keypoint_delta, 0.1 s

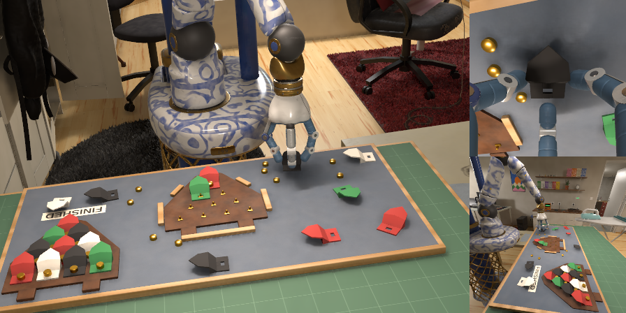R 71 656 1150, 0 99 -10, 84 -6 -54, 38, tips 0 -30 147, 26 16 146, -17 10 144. Base. Camera 707, -4 49 87, 100 8 0

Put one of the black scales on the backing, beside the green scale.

R481479488495498498489502506t500503499i499496499m494503502 B500500500
